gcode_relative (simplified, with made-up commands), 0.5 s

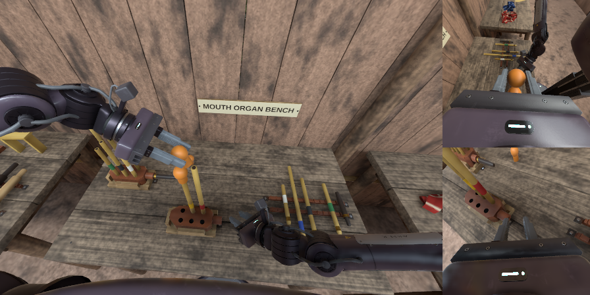R 346 -34 118, 51 52 -68, 61 -78 -14, 31. L 373 114 418, -3 -83 -56, -100 4 0, 36. Base. Camera 133 6 732, 65 5 -76, 8 -100 0

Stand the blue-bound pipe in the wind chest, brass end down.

T1 G91 G1 X4.2 Y-71.1 Z-14.2 A-9.6 B16.7 C-9.2 S33.7
T2 G91 G1 X-0.6 Y-5.5 Z-3.8 A0.0 B0.0 C0.0 S0.0
